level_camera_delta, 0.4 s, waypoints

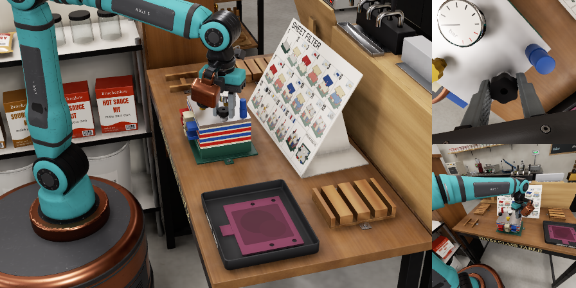R -13 764 1399, 0 100 0, 94 0 -35, 33. Camera 897, -2 52 85, 100 4 0

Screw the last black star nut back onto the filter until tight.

R500500500500618500490
